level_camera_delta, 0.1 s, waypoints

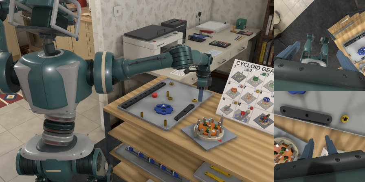R 322 689 1208, 0 100 -1, 24 1 97, 34. L -375 409 1346, 0 100 0, 100 0 -2, 110. Base. Camera 780, -1 47 88, 100 1 0

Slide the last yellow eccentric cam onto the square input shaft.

R496510558500485500499 L500500500 B500500500
